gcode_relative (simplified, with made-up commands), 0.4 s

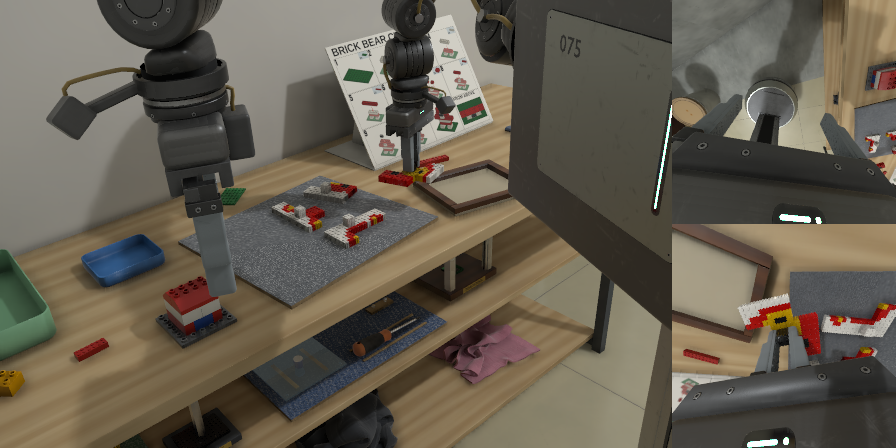R 97 -633 99, 0 0 -100, 73 69 0, 15. L 485 -23 331, 0 0 -100, 0 -100 0, 110. Base. Camera 474 467 594, -17 -87 -47, -97 24 -8

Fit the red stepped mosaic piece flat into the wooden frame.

T1 G91 G1 X-102.7 Y-5.6 Z-16.5 A0.2 B0.2 C-24.2 S0.4
